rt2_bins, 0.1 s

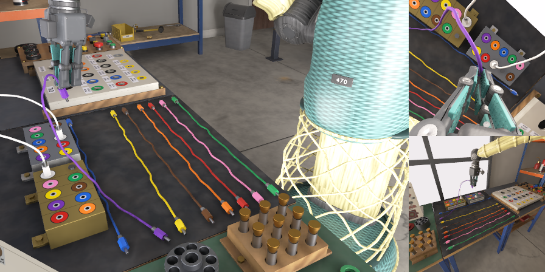R 793 -419 222, 16 0 -99, -1 -100 0, 8. Base. Camera 1183 324 531, -66 -56 -51, -65 76 0

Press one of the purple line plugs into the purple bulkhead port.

0 129 133 126 127 118 117 255 128 128 128
